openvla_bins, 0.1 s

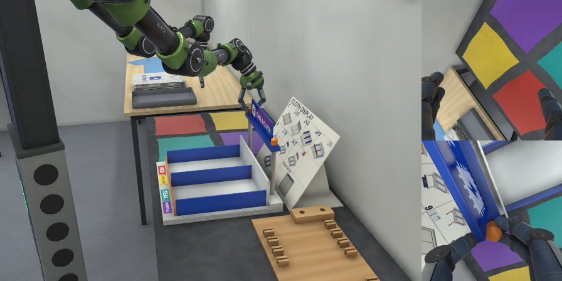R 157 -122 1620, 1 92 40, -99 -4 12, 9, tips 0 -14 144, 12 12 146, -12 13 146. L 4 -307 1918, 35 63 69, -57 73 -38, 126, tips 0 75 145, 12 -74 147, -12 -74 147. Base. Camera 795, -2 -91 -41

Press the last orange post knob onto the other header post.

128 129 128 128 128 128 0 128 128 128 128 128 128 128 128 128 128 128 128 128 128 128 255 128 128 128 128 128 128 128 128 128 128 128 128
